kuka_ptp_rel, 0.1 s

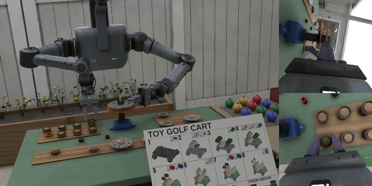R joints 91 34 -102 113 -73 -31 -14, 521 -135 40, 48 0 -88, 0 -100 0, 42. L joints 50 54 -79 105 9 15 -28, 557 70 120, 49 -87 0, 0 0 100, 1. Torso joints 337. Base. Camera 1991 -169 581, -94 19 -28, 21 97 -6

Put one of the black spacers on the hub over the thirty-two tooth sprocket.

R: PTP_REL {A1 1.87, A2 -0.35, A3 -1.32, A4 0.45, A5 0.55, A6 1.16, A7 0.68}
R: GRIP(32.1)
L: PTP_REL {A1 -0.04, A2 -0.04, A3 -0.03, A4 -0.07, A5 0.04, A6 0.05, A7 -0.04}
L: GRIP(12.4)
